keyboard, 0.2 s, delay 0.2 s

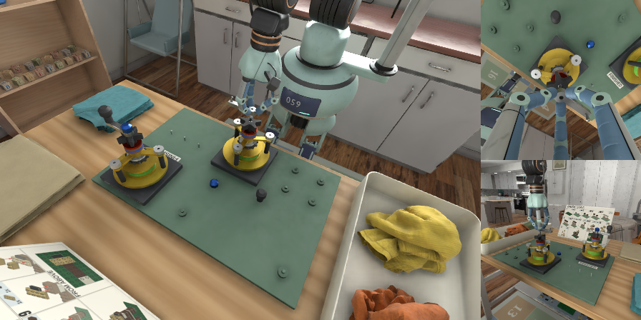R 58 348 484, -4 100 -3, -95 -3 31, 16, tips 0 -15 146, 14 8 146, -14 8 146. Base. Camera 553, 6 75 66, 100 -8 0

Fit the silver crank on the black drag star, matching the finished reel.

> f11 x15
